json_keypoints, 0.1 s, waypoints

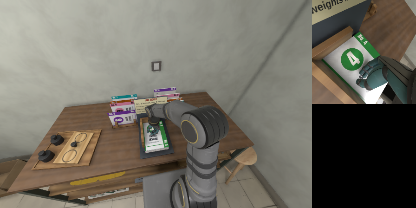R 410 119 92, -1 59 -81, 0 -81 -59, 13, tips 13 27 104, 18 52 105, 3 52 106. Base. Camera 22 145 695, 73 -13 -67, -17 -99 0
{"arm": {"points": [411.1, 48.4, 189.4, 410.2, 132.0, 101.8, 410.3, 105.6, 82.7], "thumb": [12.9, 26.7, 104.0], "index": [17.5, 52.0, 105.3], "middle": [3.3, 52.0, 105.8]}, "base": [0.0, 0.0, 0.000]}

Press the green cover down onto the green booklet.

{"arm": {"points": [409.8, 52.7, 170.8, 409.8, 135.0, 81.9, 409.7, 107.8, 63.0], "thumb": [12.4, 26.7, 104.0], "index": [17.5, 51.3, 105.1], "middle": [2.4, 51.2, 105.1]}, "base": [-0.1, 0.0, 0.000]}
